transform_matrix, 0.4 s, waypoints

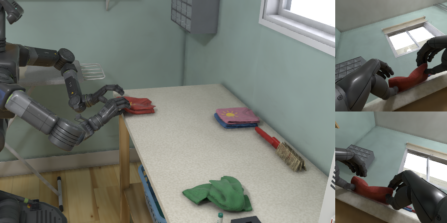R 547 -63 899, 86 43 -26, 28 0 96, 17, tips 16 33 122, 21 62 123, 4 68 124, -13 66 122, -28 68 109. L 546 53 898, 88 -41 -25, -28 0 -96, 35, tips 15 -22 124, 21 -72 126, 4 -72 125, -13 -73 122, -28 -75 109. Base. Camera 251 -1758 1638, 26 88 -40, 96 -27 3
right matrix: -0.417 0.282 0.864 0.547 0.901 0.004 0.434 -0.063 0.119 0.959 -0.256 0.899; gripper: 0.017; thumb: 0.016 0.033 0.122; index: 0.021 0.062 0.123; middle: 0.004 0.068 0.124; ring: -0.013 0.066 0.122; little: -0.028 0.068 0.109
left matrix: -0.398 -0.276 0.875 0.546 -0.910 -0.005 -0.415 0.053 0.119 -0.961 -0.249 0.898; gripper: 0.035; thumb: 0.015 -0.022 0.124; index: 0.021 -0.072 0.126; middle: 0.004 -0.072 0.125; ring: -0.013 -0.073 0.122; little: -0.028 -0.075 0.109
base: 0.000 0.000 0.000

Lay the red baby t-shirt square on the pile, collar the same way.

right matrix: -0.418 0.277 0.865 0.547 0.901 0.005 0.434 -0.063 0.116 0.961 -0.252 0.898; gripper: 0.036; thumb: 0.015 0.021 0.125; index: 0.021 0.072 0.126; middle: 0.004 0.073 0.125; ring: -0.013 0.072 0.122; little: -0.028 0.075 0.109
left matrix: -0.396 -0.284 0.873 0.545 -0.910 -0.002 -0.414 0.053 0.119 -0.959 -0.257 0.898; gripper: 0.036; index: 0.021 -0.073 0.126; middle: 0.004 -0.073 0.125
base: 0.001 0.000 0.000
